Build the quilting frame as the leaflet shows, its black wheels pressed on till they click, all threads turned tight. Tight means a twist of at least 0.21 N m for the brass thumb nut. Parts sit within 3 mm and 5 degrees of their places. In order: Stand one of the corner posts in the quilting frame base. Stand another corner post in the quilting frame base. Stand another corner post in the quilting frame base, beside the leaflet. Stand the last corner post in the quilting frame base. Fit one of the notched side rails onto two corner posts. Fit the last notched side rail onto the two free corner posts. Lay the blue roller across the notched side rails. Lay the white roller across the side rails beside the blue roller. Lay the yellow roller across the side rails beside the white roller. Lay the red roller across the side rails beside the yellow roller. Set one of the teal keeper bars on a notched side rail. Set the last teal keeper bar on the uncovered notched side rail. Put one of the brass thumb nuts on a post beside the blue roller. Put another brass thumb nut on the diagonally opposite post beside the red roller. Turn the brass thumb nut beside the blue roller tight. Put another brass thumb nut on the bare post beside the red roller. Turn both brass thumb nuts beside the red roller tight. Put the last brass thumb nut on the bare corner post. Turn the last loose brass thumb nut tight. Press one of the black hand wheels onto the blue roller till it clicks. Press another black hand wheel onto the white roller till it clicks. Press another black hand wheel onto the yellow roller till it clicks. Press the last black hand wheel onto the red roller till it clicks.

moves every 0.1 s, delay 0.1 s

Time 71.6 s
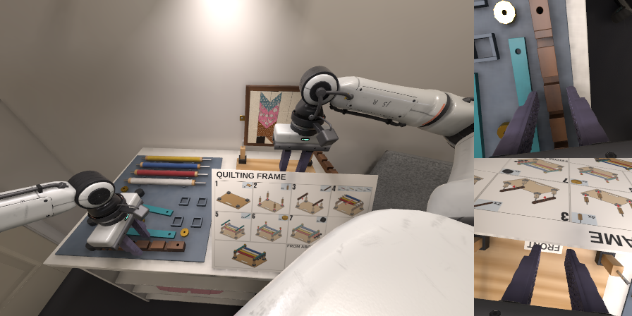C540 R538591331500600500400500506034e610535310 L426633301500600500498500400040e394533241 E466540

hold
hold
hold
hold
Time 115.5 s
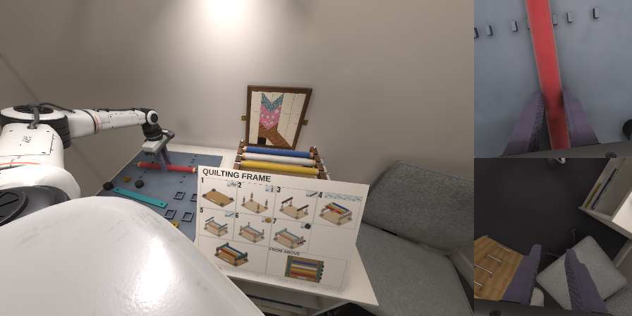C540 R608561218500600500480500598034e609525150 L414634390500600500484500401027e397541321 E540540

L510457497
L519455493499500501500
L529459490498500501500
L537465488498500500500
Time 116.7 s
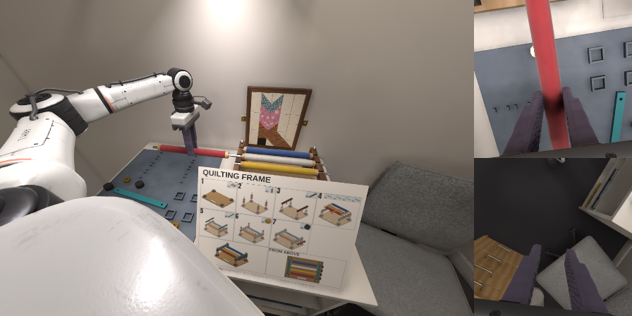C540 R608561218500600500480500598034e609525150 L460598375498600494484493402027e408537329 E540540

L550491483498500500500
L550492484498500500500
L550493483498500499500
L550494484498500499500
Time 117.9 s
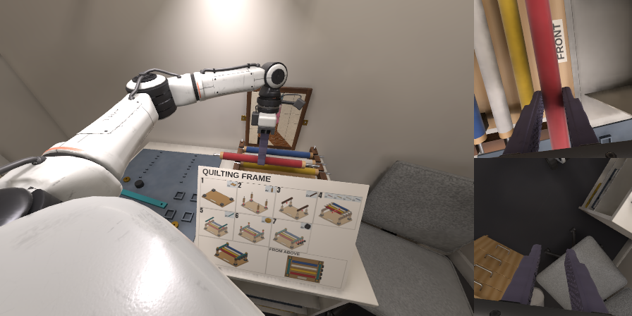C540 R608561218500600500480500598034e609525150 L526594353497599484484484403027e459533341 E540540

L530520490499500500500
L516520495e515507498
L505512499e502501499
L501503500
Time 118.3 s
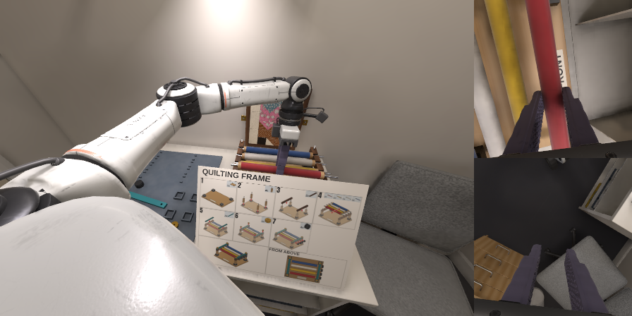C540 R608561218500600500480500598034e609525150 L537602349497599483484483403027e467536339 E540540

hold
hold
L499506500
L499513500
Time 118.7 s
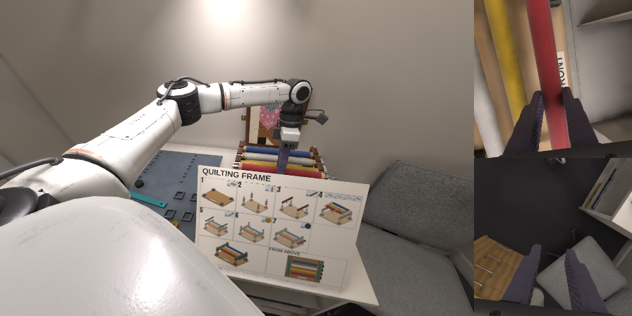C540 R608560218500600500480500598034e609525150 L537602349497599483484483403027e467536339 E540540

L500516500
L500514500
L500508499
hold
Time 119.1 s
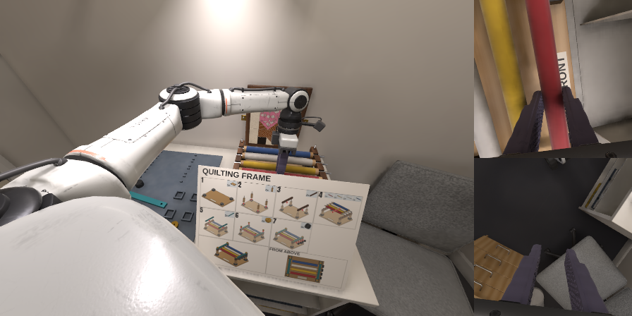C540 R608560218500600500480500598034e609525150 L537608349497599483484483403027e467538340 E540540

L500500500
hold
L500500500500500500510
hold
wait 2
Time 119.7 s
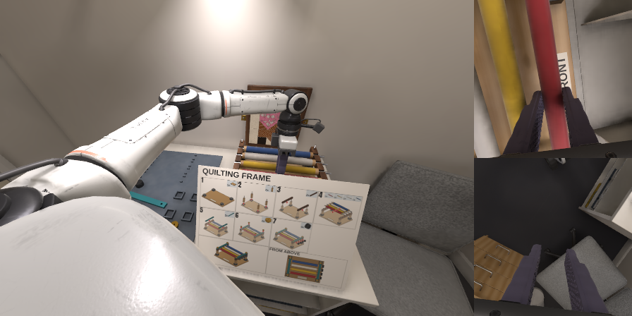C540 R608560218500600500480500598034e609525150 L537608349498599483483483403027e467539340 E540540

hold
hold
L500499500
L500490500
L500479500
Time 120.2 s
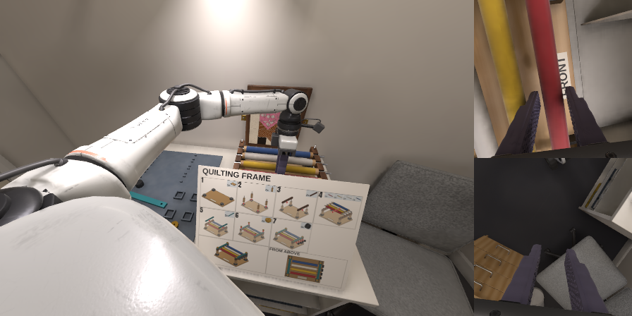C540 R608560218500600500480500598034e609525150 L537608349497599483483483403037e467538340 E540540

L500471500
L500469500
L500474500
L500482500
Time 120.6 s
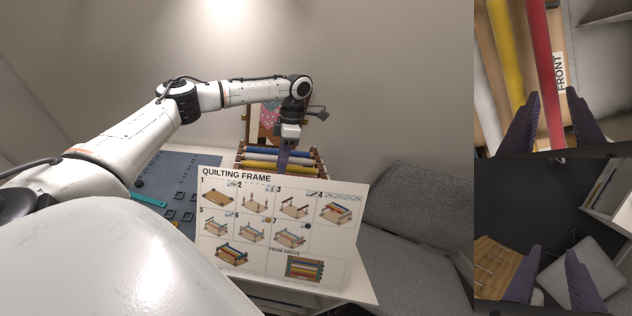C540 R608560218500600500480500598034e609525150 L537596349498599483484483403037e467533339 E540540

L500491500
hold
hold
L500500500 B500500501
B500500509
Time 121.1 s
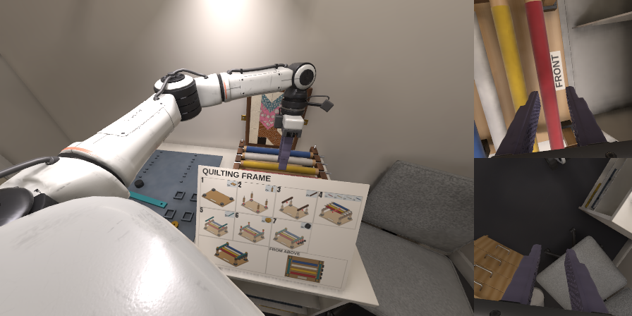C540 R608560218500600500480500598034e609525150 L537592349497599483483483403037e467532339 E540540

B500500525
R500500501 L499500501 B500500542
R499500502 L498500501 B500500555
L498500501 B500500563
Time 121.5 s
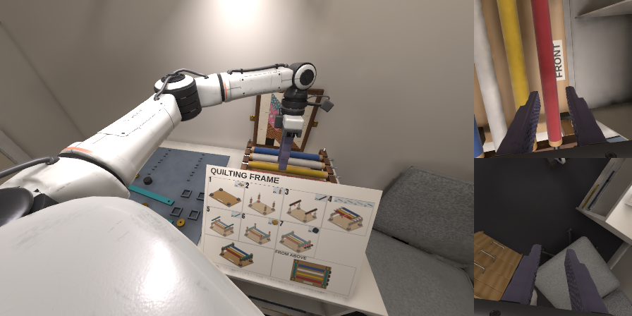C540 R608561218500600501480499598034e610525153 L537592349497599483484483403037e464532339 E540540

L499500500 B500500565
R500500500 B500500562
B500500555
B500500542
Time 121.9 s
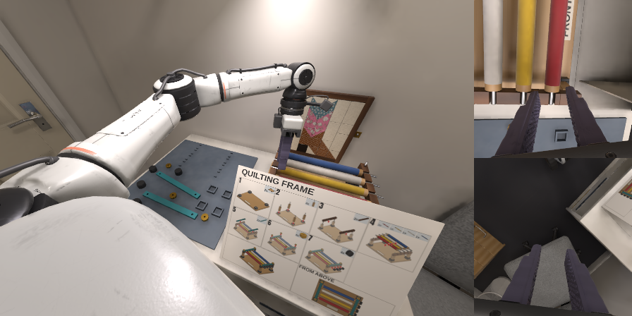C540 R608560218500600500480500598034e610525152 L537592349498599483483483403037e464532339 E540540

B500500526
L501500499
R501500498 L502500499
hold
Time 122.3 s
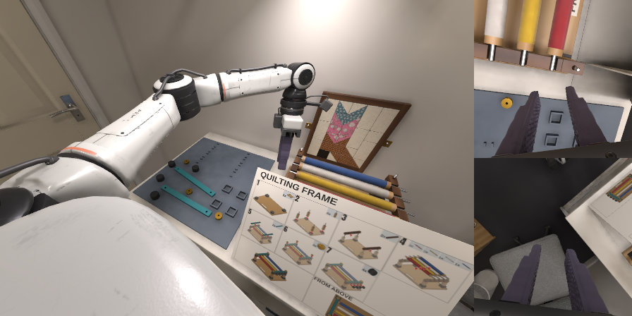C540 R608560218500600500480500598034e609525150 L537592349498599483483483403037e467532339 E540540

hold
hold
L500500500
Le501489499
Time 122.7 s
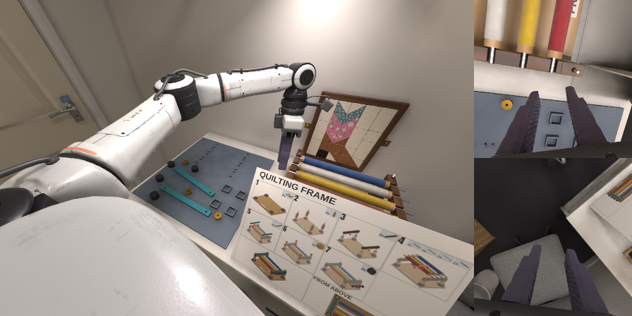C540 R608560218500600500480500598034e609525150 L537592349497599483483483403037e467532339 E540540

Le499479497
Le500476496
Le502480496
Le502480495
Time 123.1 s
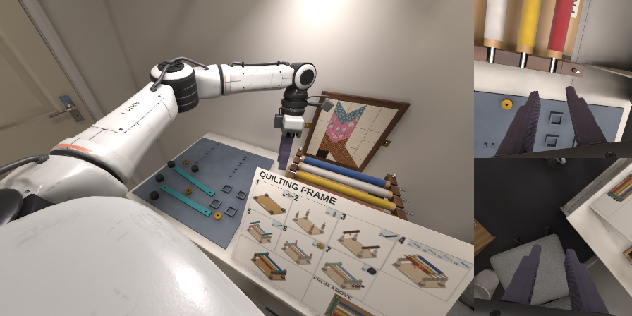C540 R608560218500600500480500598034e609525150 L537592349497599483483483403037e468523338 E540540

L500500500e503479494
Le505479493
Le506480492
Le506480491
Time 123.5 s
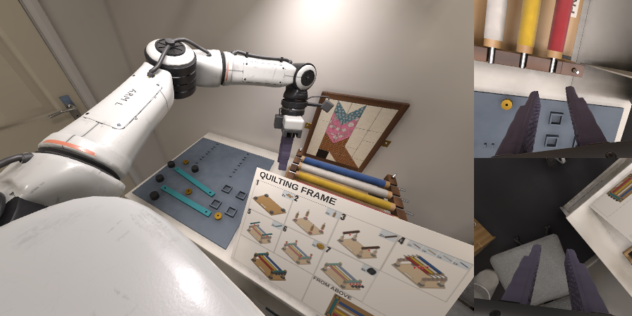C540 R608561218500600500480500598034e609525150 L537592349497599483483483403037e469514335 E540540

Le507481490
Le506487493
hold
hold
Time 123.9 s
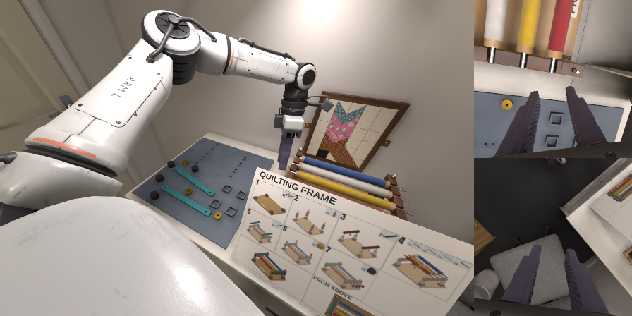C540 R608561218500600500480500598034e609525150 L537592349497599483483483403037e472509332 E540540

hold
L484505498501502500500e481502506
L466510496502504499500e460505512
L454512495502506499500e447506511
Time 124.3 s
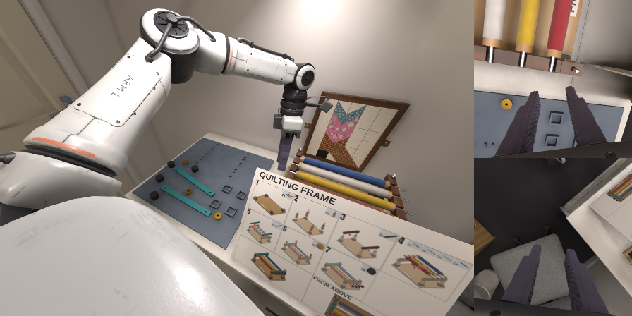C540 R608561218500600501480499598034e609525150 L532594348497599485482484403037e463509334 E540540

L449513494502507499500e444510509
L448515493503507499500e442513505
L447516492503507499500e442517501
L446515492502507500500e443523497
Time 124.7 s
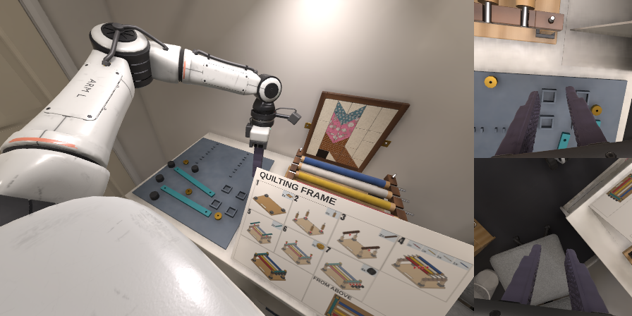C540 R608561218500600501480499598034e609525150 L511600346498599489471489405037e438515337 E540540

L447515493502507500500e444528493
L447516493503507500500e444529487
L447515492503507500500e444531481
L447516492502506500500
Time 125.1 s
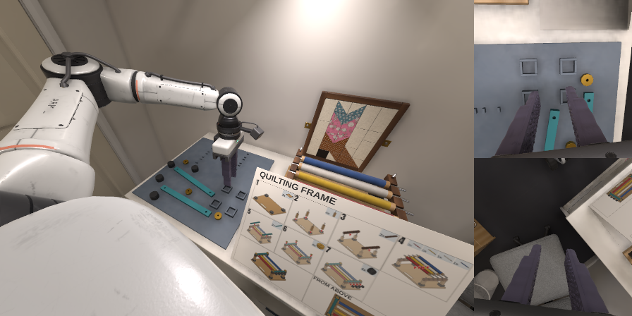C540 R608560218500600501480499598034e609525150 L488606343499600494461494408037e413528331 E540540

L447517494502506500500
L449520494503507500500
L453523493503506499500
L465523494502504500500
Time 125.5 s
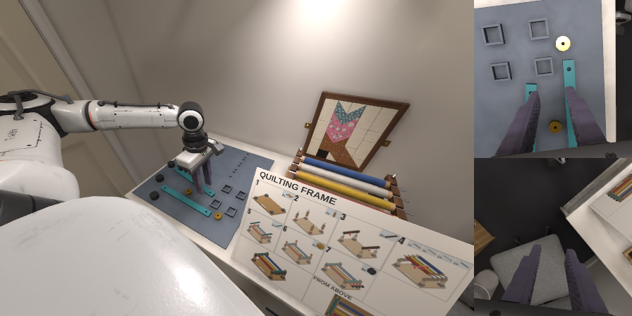C540 R608560218500600501480499598034e609525150 L465615340500600499452499412037e392541315 E540540

L478520497501503500500
L490512500
L497504500
hold
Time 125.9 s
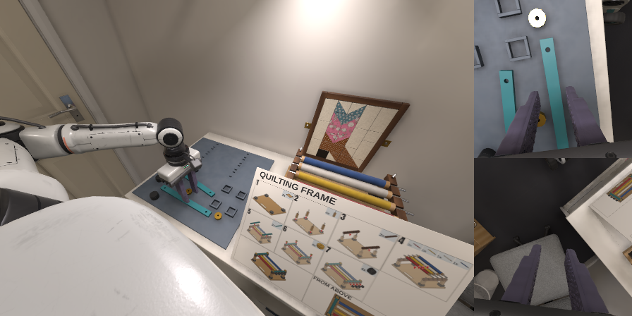C540 R608561218500600500480499598034e609525150 L457621339501600500449501414037e387544310 E540540

hold
L501510500
L501521500
L500525500500500501500
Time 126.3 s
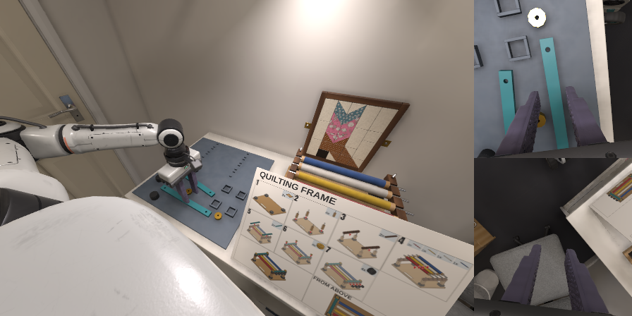C540 R608561218500600500480500598034e609525150 L457625339500600500449500414037e388544311 E540540

L500523499
L500520500
L500516500500500499463
L500510500
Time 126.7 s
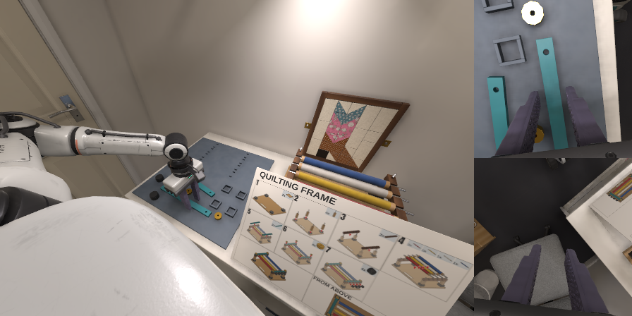C540 R608560218500600500480500598034e609525150 L457634338500600500449500414037e391543314 E540540

L500504500
hold
hold
hold
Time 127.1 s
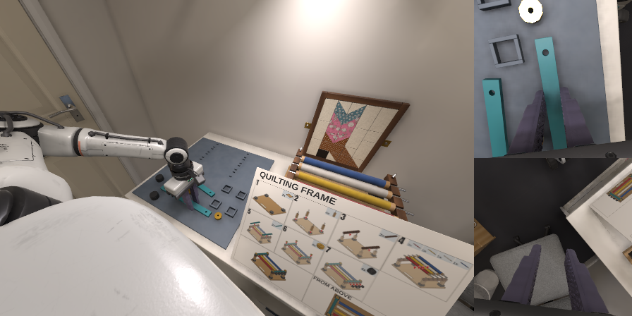C540 R608560218500600500480500598034e609525150 L457636338500600500449500414021e391542314 E540540

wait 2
L504486502500502500500
L509472505500505500500
L520470509500511501500
L531474514500517501500
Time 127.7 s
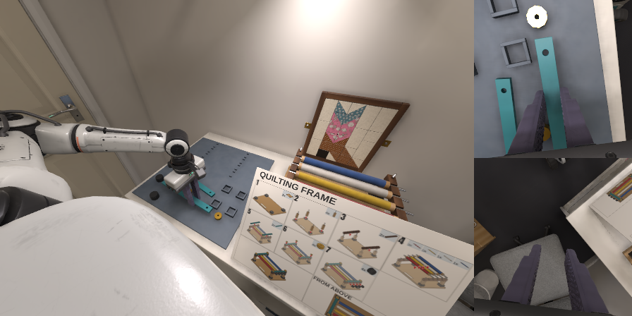C540 R608560218500600501480500598034e609525150 L462627341500600500442500419021e393541317 E540540

L536479518500519500500
L538483518500519500500
L539485517500519499500
L539485515500520499500
